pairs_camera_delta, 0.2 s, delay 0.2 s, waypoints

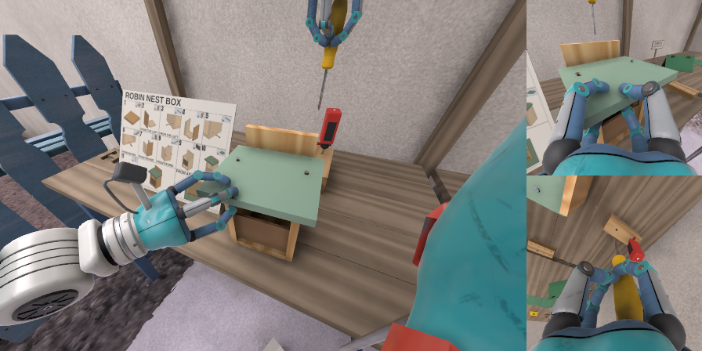R 126 -252 331, 15 70 70, 54 -65 54, 18, tips 0 1 110, 7 0 118, 0 32 124, -8 0 118. L -57 29 289, 81 -35 47, 42 -20 -88, 17, tips 0 17 121, 19 0 122, 0 -13 123, -13 0 122. Base. Head -42 38. Camera 1247, 0 -79 -62

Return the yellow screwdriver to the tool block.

R: position x=+36 y=+7 z=+39 rotation rx=-1.7 ry=-1.0 rz=+2.5 grip=-15 thumb thumb_x=+0 thumb_y=+15 thumb_z=-13 index index_x=-35 index_y=+0 index_z=-42 middle middle_x=+0 middle_y=-60 middle_z=-60 ring ring_x=+36 ring_y=+0 ring_z=-44 | L: position x=+1 y=+0 z=+0 rotation rx=+0.1 ry=+0.6 rz=-0.6 grip=-14 thumb thumb_x=+0 thumb_y=-35 thumb_z=-31 index index_x=-46 index_y=+0 index_z=-53 middle middle_x=+0 middle_y=+45 middle_z=-58 ring ring_x=+43 ring_y=+0 ring_z=-54 | base forward=+1 left=+0 turn_left=+0.0
